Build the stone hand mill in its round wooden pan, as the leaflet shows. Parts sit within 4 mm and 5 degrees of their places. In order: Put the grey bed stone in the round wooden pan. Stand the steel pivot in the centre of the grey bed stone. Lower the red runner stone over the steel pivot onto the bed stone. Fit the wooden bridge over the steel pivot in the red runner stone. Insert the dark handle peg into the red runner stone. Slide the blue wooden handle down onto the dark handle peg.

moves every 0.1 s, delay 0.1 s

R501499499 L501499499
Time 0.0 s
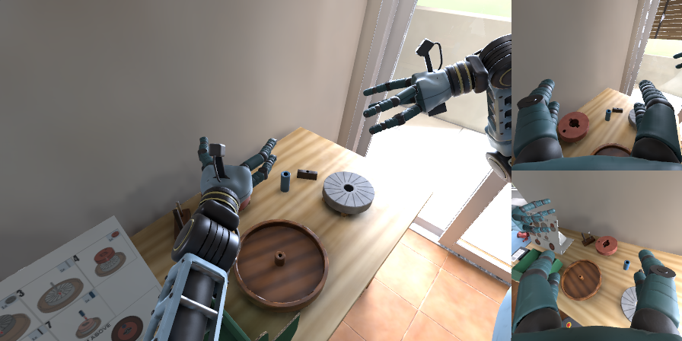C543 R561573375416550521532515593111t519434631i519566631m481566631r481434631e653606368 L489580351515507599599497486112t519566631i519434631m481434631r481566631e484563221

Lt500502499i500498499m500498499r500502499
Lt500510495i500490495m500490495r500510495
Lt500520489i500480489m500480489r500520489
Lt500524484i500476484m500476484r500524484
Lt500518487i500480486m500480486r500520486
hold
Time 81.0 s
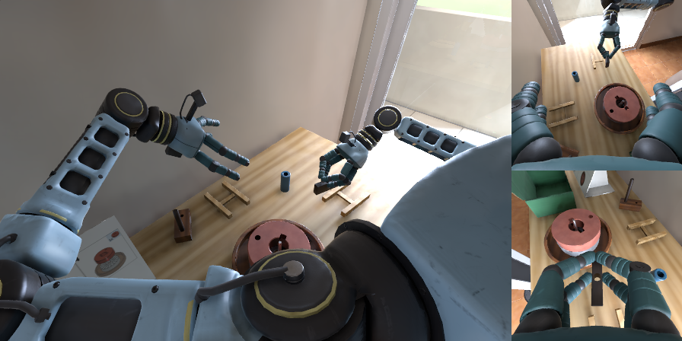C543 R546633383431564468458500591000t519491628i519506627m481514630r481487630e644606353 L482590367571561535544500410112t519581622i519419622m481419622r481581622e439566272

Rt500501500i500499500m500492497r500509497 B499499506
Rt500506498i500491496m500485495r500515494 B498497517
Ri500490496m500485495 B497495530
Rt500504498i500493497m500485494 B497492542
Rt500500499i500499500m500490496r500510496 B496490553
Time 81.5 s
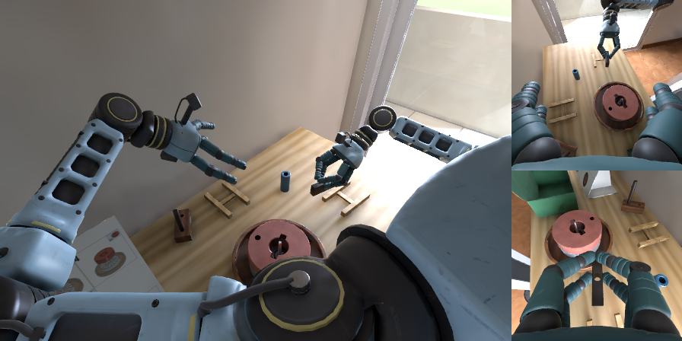C543 R543633382432564465454500589000t519492628i519505627m481514630r481487630e641606356 L479590363569561538548500412112t519581622i519419622m481419622r481581622e441566266

Rt500495502i500507503m500498499r500502499 B495489562
B494488570
Rt500498501i500504501m500494498r500505498 B494486576
Rt500504498i500495497m500488495r500512495 B494485580
Rt500507497i500490495m500485494r500515494 B494485581
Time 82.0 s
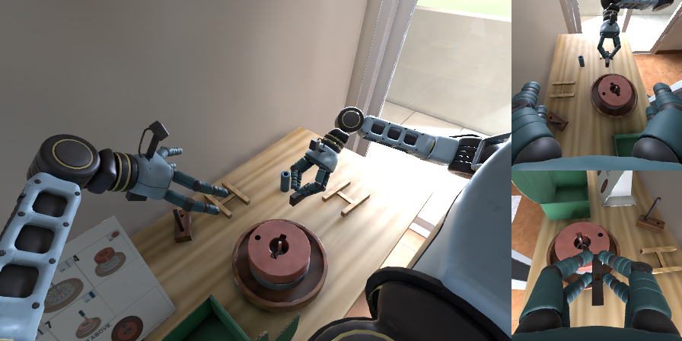C543 R523633372443564449433500574005t519488630i519510629m481515630r481486630e623606374 L466590337557561554569500427112t519581622i519419622m481419622r481581622e456566231

B494486580
Rt500503499i500495498 B494486578
Rt500497501i500505502m500495498r500505498 B495487573
Rt500495502i500507503m500497499r500502499 B495488566
B496490558
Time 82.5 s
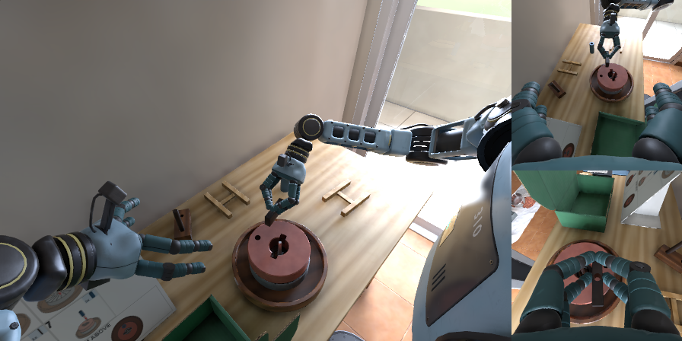C543 R507633358458564436416500554000t519491628i519506627m481515630r481487630e605606384 L461590310542561567585500447112t519581622i519419622m481419622r481581622e475566207

Rt500501500i500499500m500491497r500509497 B496491548
Rt500506497i500491496m500486494r500515494 B497493537
Rm500485495 B498496524
Rm500486494 B499499512
Rt500501500i500498499m500488495r500512495
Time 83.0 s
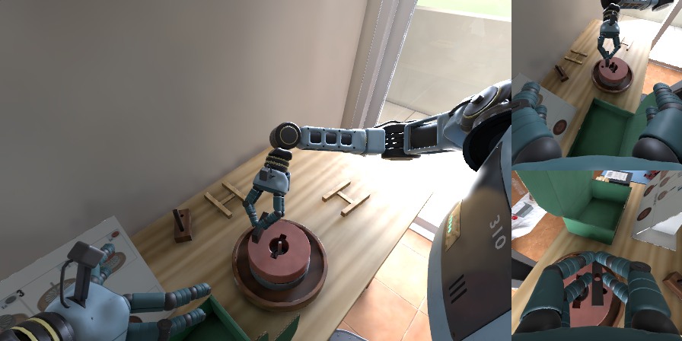C543 R498633347469564430409500540000t519492628i519505627m481514630r481487630e592606388 L461590293531561573592500461112t519581622i519419622m481419622r481581622e491566193

Rt500495503i500507503m500498499r500502499
hold
Ri500505502m500496499r500504499
Rt500503498i500496498m500489496r500511496
Rt500507497i500490495m500485494r500515494
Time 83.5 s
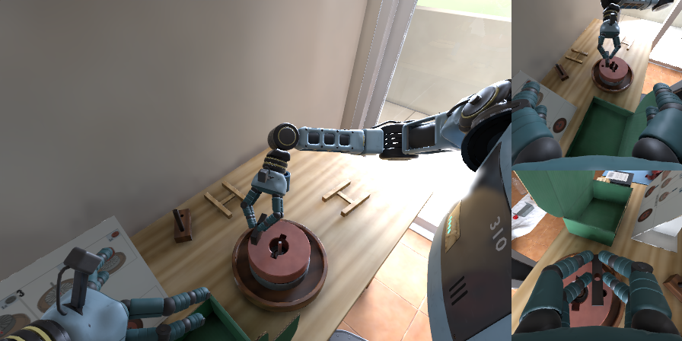C543 R498633346469564430408500540006t519488630i519511629m481515630r481486630e591606388 L460590292530561573592500462112t519581622i519419622m481419622r481581622e491566192

hold
Ri500494498
Rt500498501i500503501m500493497r500507497
Rt500495502i500507503m500497499r500502499
hold
Rt500499500i500501501m500493498r500507498
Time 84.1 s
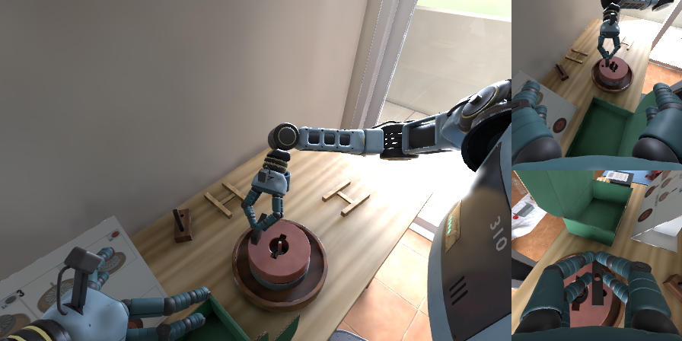C543 R498633346469564430408500540001t519490629i519507628m481515630r481487630e591606388 L460590292530561573592500462112t519581622i519419622m481419622r481581622e491566192

R502500499t500505498i500492497m500487495r500514495
R504501498t500507497i500490496m500485494r500515494
R507503496500501500500t500505498
R512506494500502500500t500501499i500498499m500488495r500512495
R515509492500503500500t500495502i500507502m500497499r500502499
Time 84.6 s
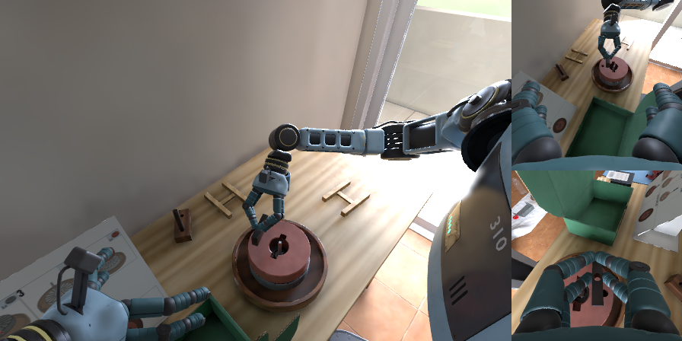C543 R499634346469564430409500540000t519492628i519505627m481514630r481487630e593607388 L460590292530561573592500462112t519581622i519419622m481419622r481581622e491566192

R514512493
R510513495i500505502m500496499r500504499
R505512498t500503499i500496498m500490496r500511496
R502510499t500507497i500490496m500485494r500515494
R501506500
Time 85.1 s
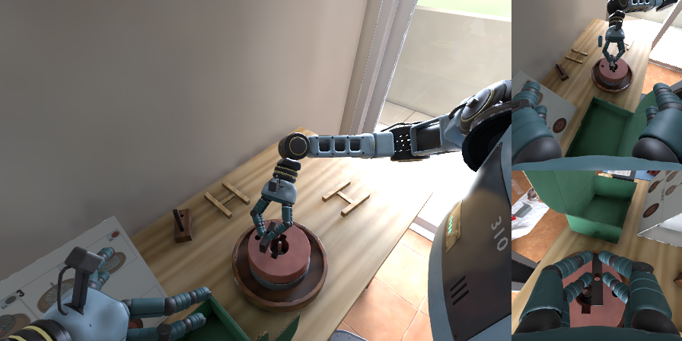C543 R503638344467564431410500543005t519488630i519510629m481515630r481487631e598607387 L461590292530561573592500462112t519581622i519419622m481419622r481581622e491566192

hold
Rt500498501i500503501m500493497r500507497
Rt500495502i500508503m500498499r500502499
hold
R501500500t500499500i500501500m500493497r500507497
